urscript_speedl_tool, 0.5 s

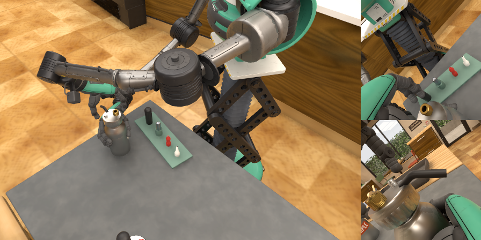R -205 702 552, 45 26 -86, -89 -1 -46, 49, tips 15 13 123, 21 76 125, 4 78 125, -12 82 121, -27 90 109. L -216 592 573, 0 100 2, -87 1 -50, 68, tips 15 -5 124, 24 -89 126, 6 -89 126, -10 -42 60, -22 -41 54. Base. Camera 794, 0 74 67, 100 -1 0

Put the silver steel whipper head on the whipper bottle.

speedl(in_tool([0.000, 0.000, 0.000, 0.00, 0.00, 0.00]), a=5) # right
rq_move(164) # right
set_thumb([0.000, 0.000, 0.000]) # right
set_index([0.000, 0.000, 0.000]) # right
set_middle([0.000, 0.000, 0.000]) # right
set_ring([0.000, 0.000, 0.000]) # right
set_little([0.000, 0.000, 0.000]) # right
speedl(in_tool([0.001, 0.003, -0.006, -0.05, 0.02, -1.93]), a=5) # left
rq_move(75) # left
set_thumb([0.000, 0.000, 0.000]) # left
set_index([0.000, 0.000, 0.000]) # left
set_middle([0.000, 0.000, 0.000]) # left
set_ring([0.000, 0.001, 0.009]) # left
set_little([0.000, 0.001, 0.005]) # left
set_base([0.000, 0.000, 0.000])
